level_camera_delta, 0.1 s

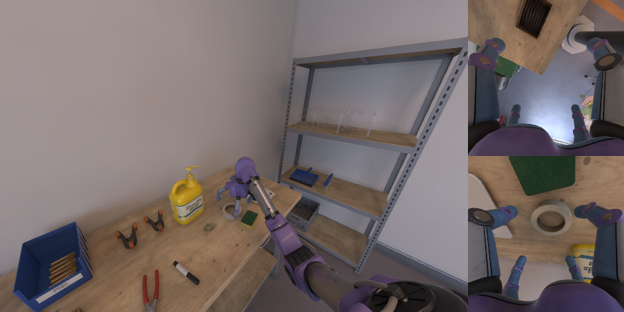R 1 568 706, -18 93 33, -98 -17 -7, 149, tips 0 -85 179, 84 0 179, 0 84 179, -84 0 179. L -471 268 -16, 0 100 0, 86 0 52, 195, tips 0 110 179, 110 0 179, 0 -110 179, -110 0 179. Camera 666, 0 39 92, 100 0 0

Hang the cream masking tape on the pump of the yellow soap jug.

R492519504486494490501i500500500m500500500r500500500 L500500500500500500500
